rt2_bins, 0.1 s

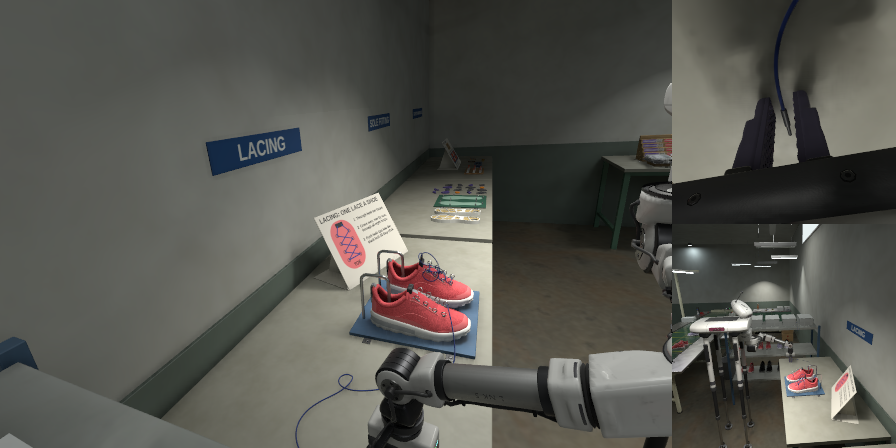R 670 321 12, 0 0 -100, 99 -11 0, 17. Base. Camera 564 745 639, 40 -86 -32, -92 -39 -9

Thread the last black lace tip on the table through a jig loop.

0 128 128 128 128 128 128 255 128 128 128
